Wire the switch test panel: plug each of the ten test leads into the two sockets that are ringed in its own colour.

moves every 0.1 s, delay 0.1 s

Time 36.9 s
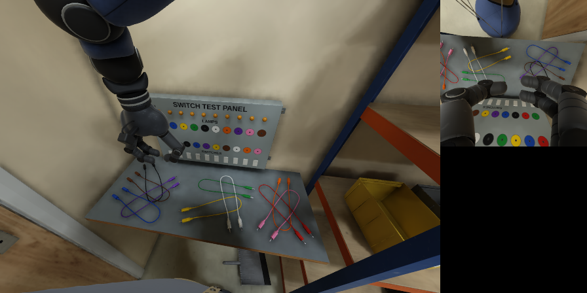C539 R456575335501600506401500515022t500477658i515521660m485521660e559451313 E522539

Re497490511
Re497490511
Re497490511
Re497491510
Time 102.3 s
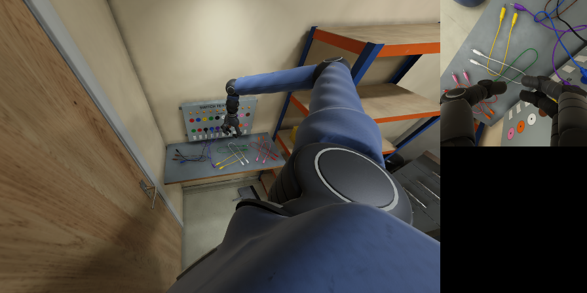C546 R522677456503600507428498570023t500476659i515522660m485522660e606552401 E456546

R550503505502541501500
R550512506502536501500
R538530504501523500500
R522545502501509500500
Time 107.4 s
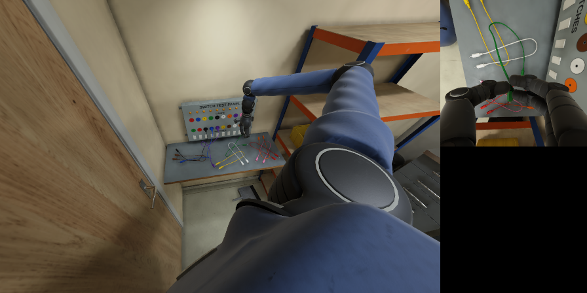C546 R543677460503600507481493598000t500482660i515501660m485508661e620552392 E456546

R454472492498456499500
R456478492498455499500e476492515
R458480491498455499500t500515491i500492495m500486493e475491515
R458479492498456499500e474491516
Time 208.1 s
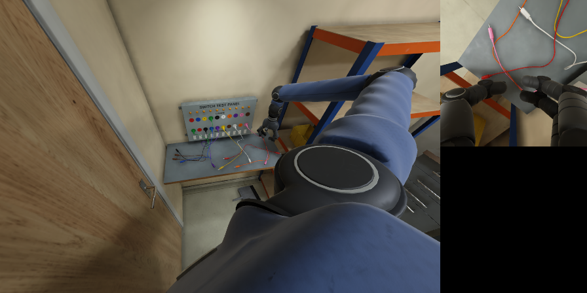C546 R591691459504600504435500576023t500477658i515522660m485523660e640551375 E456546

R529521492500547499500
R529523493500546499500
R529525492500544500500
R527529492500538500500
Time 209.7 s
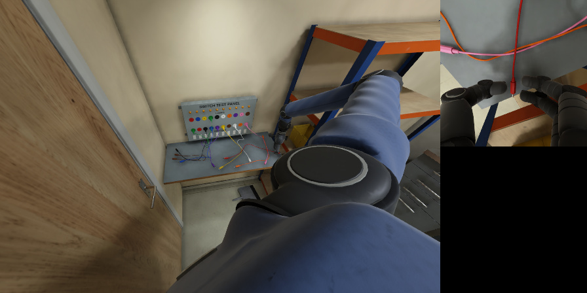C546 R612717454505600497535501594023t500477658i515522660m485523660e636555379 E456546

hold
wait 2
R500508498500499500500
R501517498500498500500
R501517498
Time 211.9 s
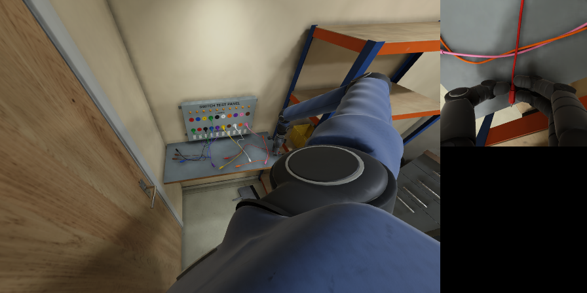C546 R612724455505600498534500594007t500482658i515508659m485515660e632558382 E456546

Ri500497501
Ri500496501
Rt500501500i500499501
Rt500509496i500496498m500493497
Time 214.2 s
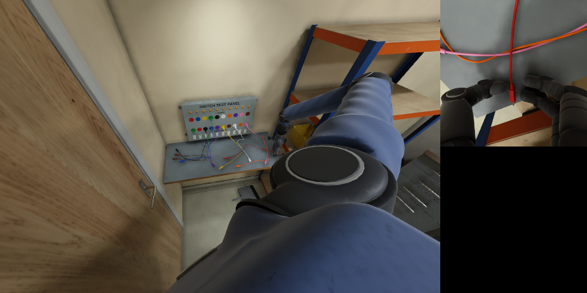C546 R612724454505600498534501594025t500477659i515526661m485522660e632558382 E456546

R498502497500490500500m500499500
R498503497500491500500t500504500i500495500m500495500
Ri500495501
R500502498500499499500t500504500i500496501m500495500
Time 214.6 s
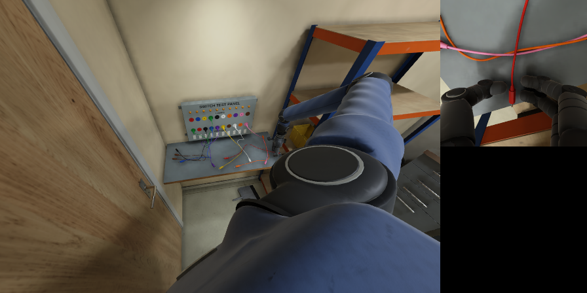C546 R612724454505600498524500597021t500477659i515521659m485521660e632558382 E456546

R500502498t500503500i500496501m500495500
Rt500503500i500496501m500495500
Rt500503500m500495500
Rt500503500i500497501m500495500
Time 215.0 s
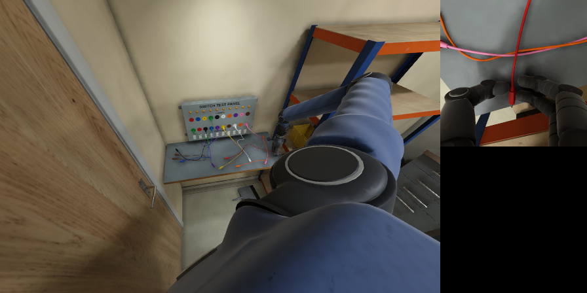C546 R612724454506600499524500597010t500482658i515515659m485514660e632558382 E456546

Rt500498500i500497501m500501500
Rt500498501i500497502m500501500
Ri500497502
Ri500497502
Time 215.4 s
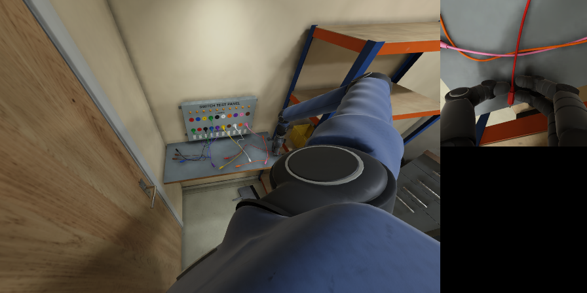C546 R612724454506600499524500597008t500482658i515511658m485513660e632558382 E456546

Ri500497502
Ri500497501
Rt500506498i500498499m500496498
Rt500513494i500493496m500489495
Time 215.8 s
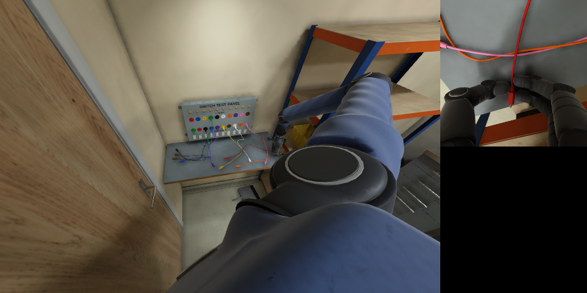C546 R612724454506600499524500597006t500482658i515508659m485514660e632558382 E456546

Rt500520489i500488493m500484491
Rt500518489i500488493m500484491
Rt500517490i500489494m500483492
Ri500489494
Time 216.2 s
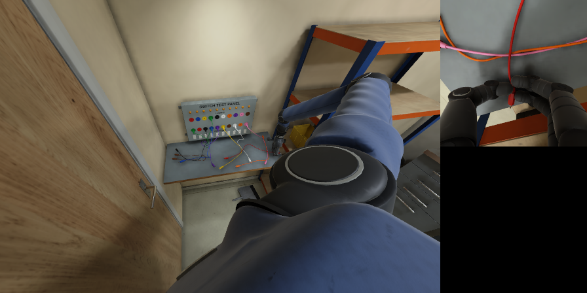C546 R612725454506600498523500597000t500488656i515504657m485512658e632558382 E456546

hold
R500496498t500517489
R500489498i500488493m500482491
R499476498t500516490i500489494m500483492
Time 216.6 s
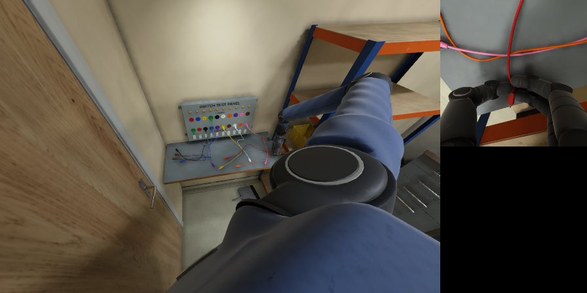C546 R611724454506600498523500597000t500488657i515504657m485512659e632558382 E456546

R495464497500499501500t500513492i500491495m500485493
R487455495500496501500t500510494i500494497m500488495
R479450492500491500500t500510494
R470450491500487500500t500512493i500493496m500487494
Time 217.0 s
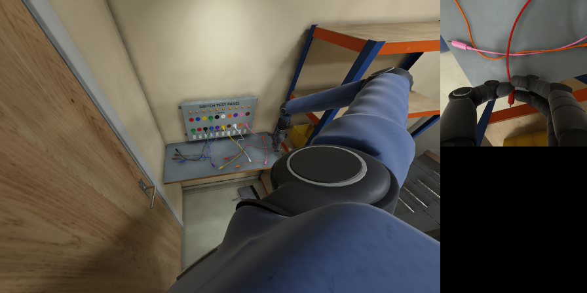C546 R606705452505600500517500599000t500487658i515504658m485512660e640551374 E456546

R465452490500485500500t500514491i500491495m500485492
R460456489499482500500t500516490i500490494m500483491e504498496
R456460489499481500500t500518488i500488493m500482490e500501501
R451467488499480500500t500519487i500488492m500481489e495503507
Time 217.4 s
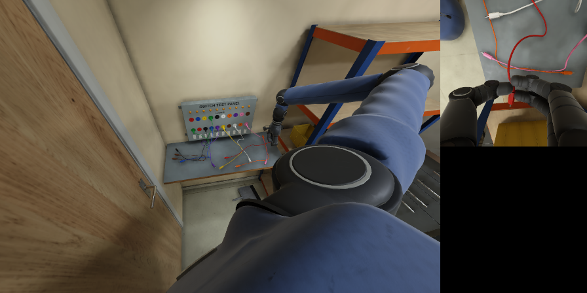C546 R592688448505600501495499600000t500488658i515504658m485512660e644547371 E456546

R446475489500478500500i500487492e489506513
R442485489500477500500
R442492489499476500500
R441496489499475501500t500518489i500488493m500482491
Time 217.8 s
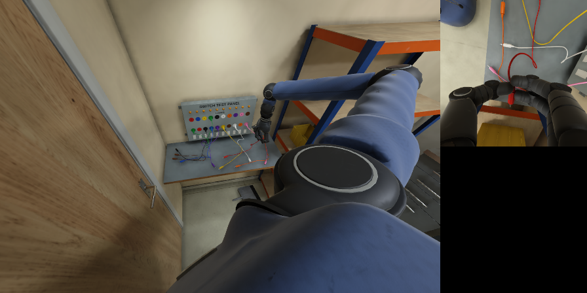C546 R568679444505600503462499593000t500488658i515504658m485512660e641549374 E456546

R442497490500476501500t500515491i500491495m500485492
R442496489500476501500t500516489i500490493m500483491
R441495490500475501500t500518488i500488492m500481490
R442496490499475500500t500519487i500487492m500480489
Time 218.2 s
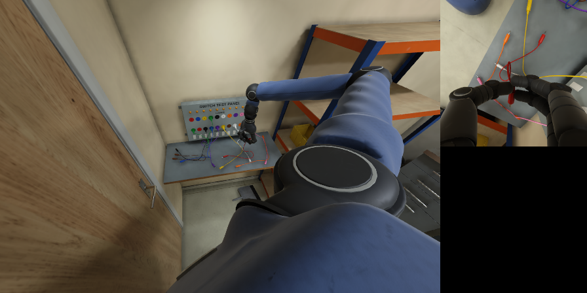C546 R540678439502600505427499569000t500488658i515504658m485512661e627555387 E456546

R442496489499475501500e465510526
R441496490500476501500e464506525
R443495490500477501500
R442495489500477501500t500518488i500488492m500481490
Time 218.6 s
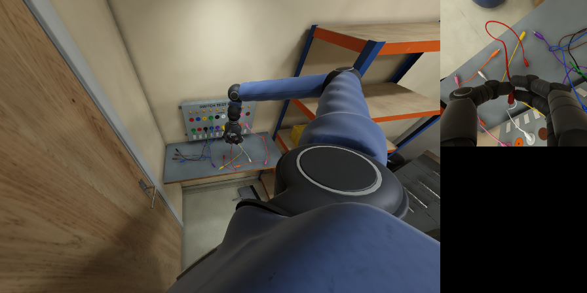C546 R517677436501600504409499542000t500488658i515503659m485512661e616558395 E456546

R442496490500478501500t500519487m500481489
R442496490500479500500t500518488
R442496490500481500500t500515490i500490494m500484491
R441496492500482501500t500512493i500493496m500487493e452505519
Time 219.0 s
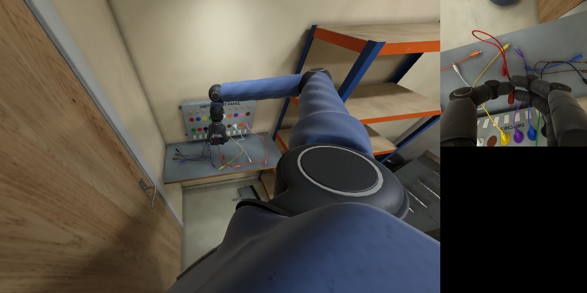C546 R492676431499600504400499509000t500488658i515503659m485512661e597562405 E456546

R443496496500484501500t500509495i500495497m500489495
R450497509500487501500e452500515
R463500529500490500500e459493512
R477503545501493501500t500512493i500493496m500487493e469496508
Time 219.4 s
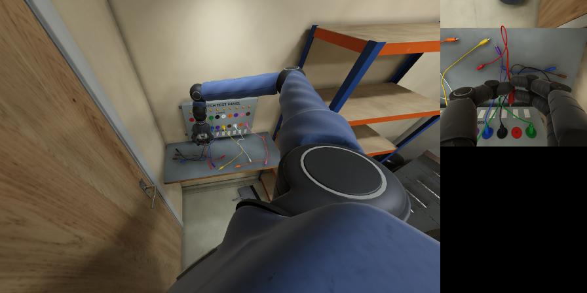C546 R468675434498600503401498487000t500487659i515504659m485512662e576563413 E456546

R490507550t500514491i500492495m500485492e478500505
R497511547t500516490i500490494m500484491e480505504
R498514538t500518488i500489492m500482489
R499515528t500519487i500487492m500481489
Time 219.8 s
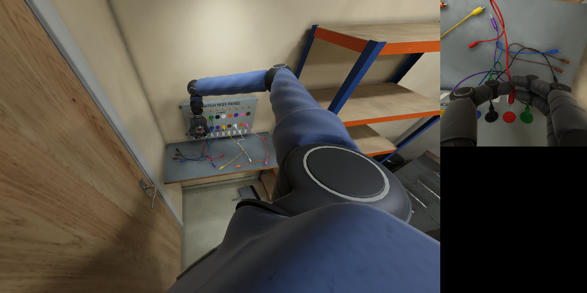C546 R463681456497600502402498482000t500488659i515504659m485512661e562563415 E456546

R498513519t500520486i500486491m500480488
R499508510
R500504504t500519487i500487492m500481489
Rt500516490i500490494m500484491
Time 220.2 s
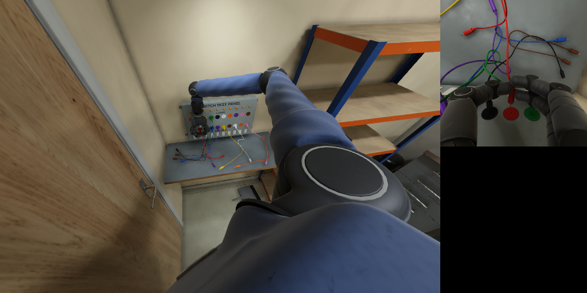C546 R463685462497600503402498482000t500488659i515503659m485512661e559565416 E456546

Rt500512492i500493495m500486493
Rt500510494i500495497m500489494
hold
hold
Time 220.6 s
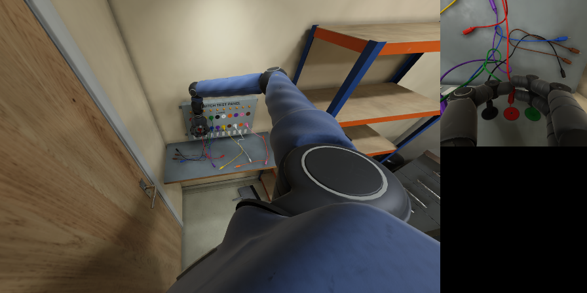C546 R462685463497600504402498483000t500488659i515504659m485512661e559565416 E456546

hold
hold
R501498498
hold
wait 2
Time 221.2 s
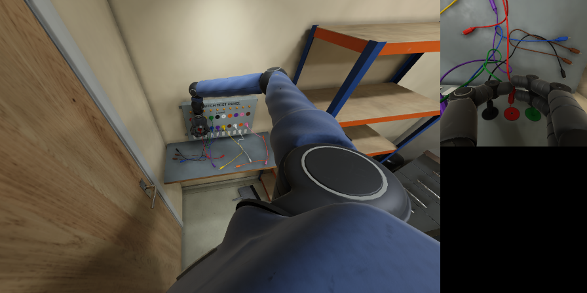C546 R463685462497600504402498483000t500488659i515504659m485512661e559565416 E456546

R500498502500497500500
R499498505500495500500
R499498507500495500500
R499499508
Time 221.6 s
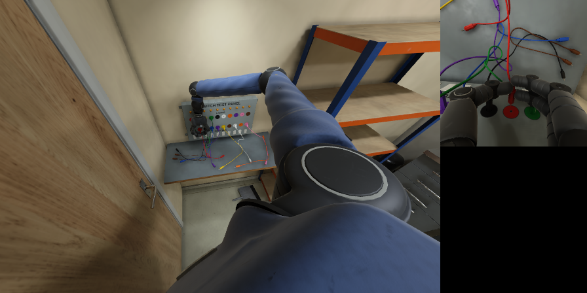C546 R462685464497600503403498478000t500488659i515504659m485512661e558565416 E456546

R499500507501499500500
R499500504
R499500502
R499500502500500500500
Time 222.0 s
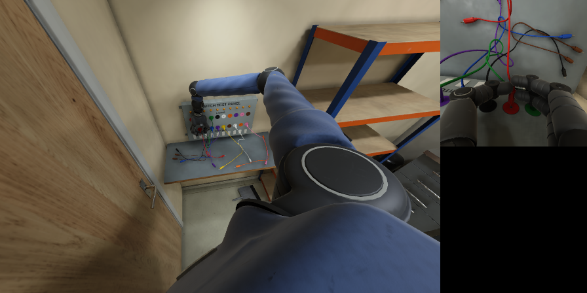C546 R462686467497600504403498476000t500488659i515504659m485512661e557565416 E456546

R500499503t500511493i500494496m500487493
R500498503t500513492i500492495m500486493
R500498502t500515490i500491494m500484491
Rt500517489i500489493m500482490
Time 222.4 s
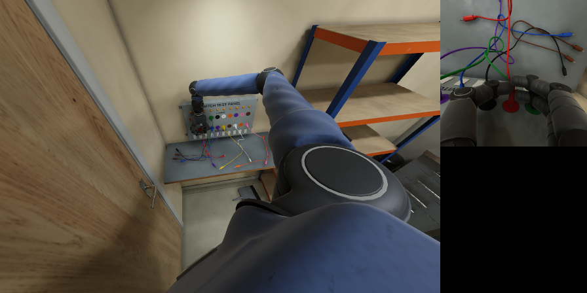C546 R462686469497600504403498476000t500488659i515504659m485512661e555565416 E456546

Rt500518487i500488492m500481489
Rt500520486i500486491m500479488
hold
R500498500
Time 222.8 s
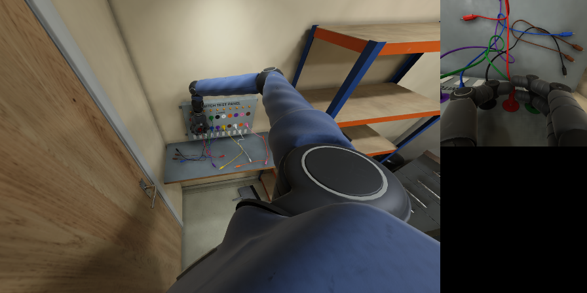C546 R461686469497600504403498476000t500488659i515503659m485512661e555565416 E456546

R500498502
R500498504
R499498505
R499498506
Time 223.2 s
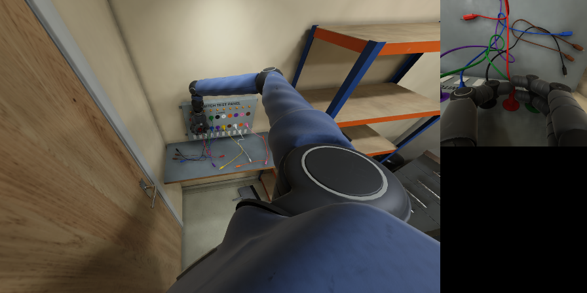C546 R461686470497600504403498475000t500488659i515503659m485512661e555565417 E456546

R499498508
R498498509
R498498511
R498498512
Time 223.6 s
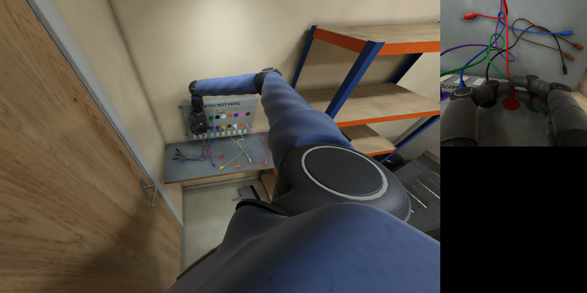C546 R461686471497600504403498475000t500488659i515503659m485512661e554566417 E456546

R498499512
R498498512
R498497512
R498496512
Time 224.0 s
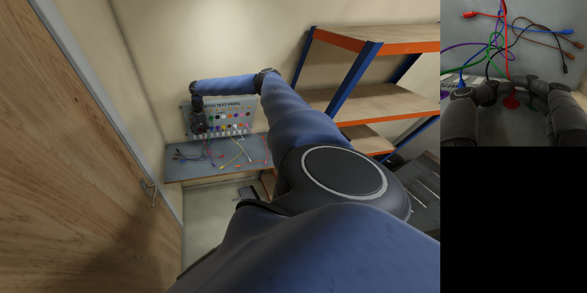C546 R461686473497600504403498475000t500488659i515503659m485512661e553566418 E456546

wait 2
R498497514
R498498515
R498497514
R498496514
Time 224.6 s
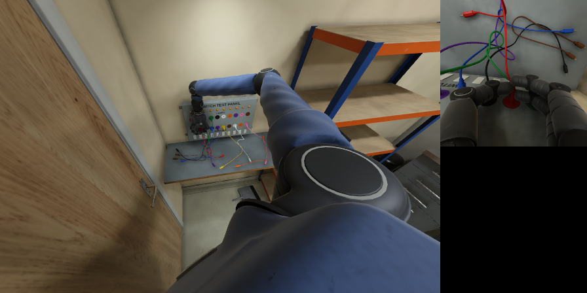C546 R461686473497600504403498476000t500488659i515503659m485512661e552566419 E456546

hold
hold
hold
hold
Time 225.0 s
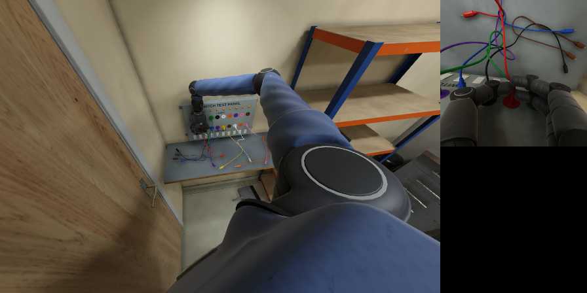C546 R461686473497600504403498475000t500488659i515503659m485512661e552566418 E456546

hold
hold
hold
hold
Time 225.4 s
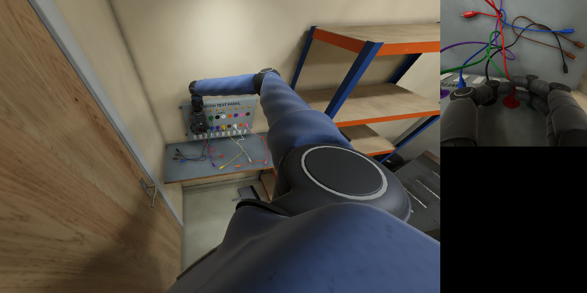C546 R461686473497600504403498475000t500488659i515503659m485512661e552566419 E456546

hold
hold
hold
hold
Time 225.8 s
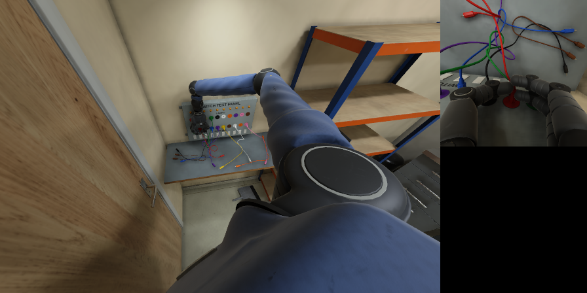C546 R461686473497600504403498475000t500488659i515503659m485512661e552566418 E456546

hold
hold
hold
hold
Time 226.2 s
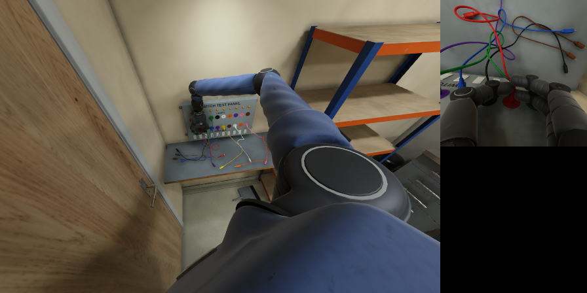C546 R461686473497600504403498475000t500488659i515503659m485512661e552566418 E456546

hold
hold
R499497509
R499497505t500513490i500494494m500486492
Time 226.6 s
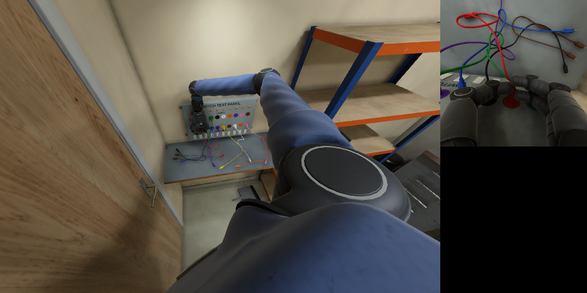C546 R461686473497600504403498475000t500488659i515503659m485512661e552566418 E456546

R500498503t500500496i500508498m500499496
R500498501t500490501i500517501m500509499
R500497500t500488501i500519501m500510499
R501496498t500486502i500518502m500511500
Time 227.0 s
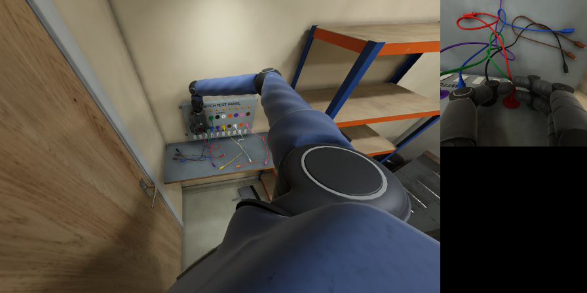C546 R461687472497600504403498476001t500487658i515508657m485513659e554566417 E456546

R502492490t500488502i500515502e503495500
R504485482t500490501i500512502m500502500
R503476470t500498500i500505502m500499501
R504473459t500503499i500497500
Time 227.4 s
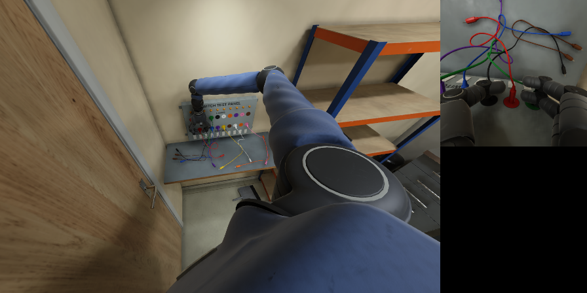C546 R462683468497600504403498476029t500473659i515526660m485524660e557563416 E456546

R509481449500503500500i500494500
R516492444499509500500t500504500m500499500
R527502447499518499500t500502500e534502492
R536509454499526499500e534502491
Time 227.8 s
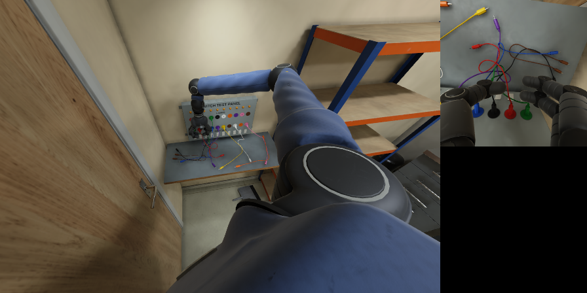C546 R466676448497600505402497482024t500476659i515523660m485522660e569561414 E456546

R543515459499532499500
R546519466499536499500
R547525478499538499500
R547531490499539499500
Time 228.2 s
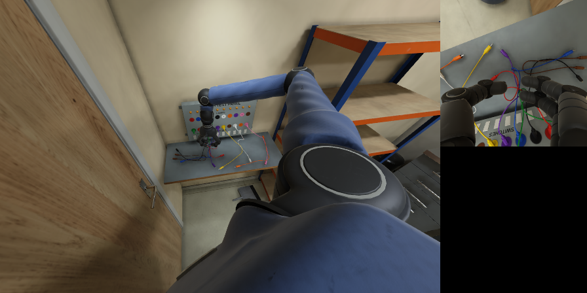C546 R484682431500600506404498528023t500477659i515522660m485522660e585563410 E456546

R546536501499539499500
R542539508500537499500
R532543511500531499500e508511495
R521545511500525499500e496513500
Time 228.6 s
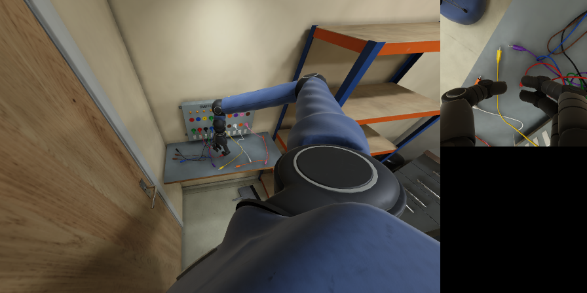C546 R503698431504600504435500576023t500477659i515522660m485522660e596568405 E456546

R501536513500516500500
R484524516501508500500
R479511515
R482504512
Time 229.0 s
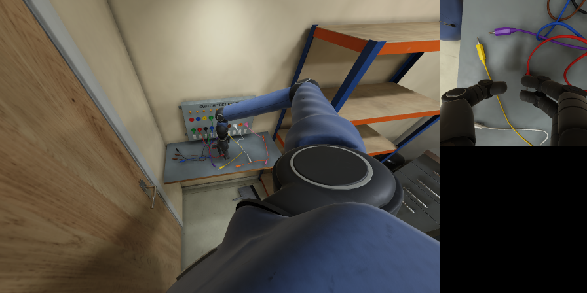C546 R505715438506600502458501591023t500477659i515522660m485522660e590574406 E456546

R490499507
R496498502
hold
hold
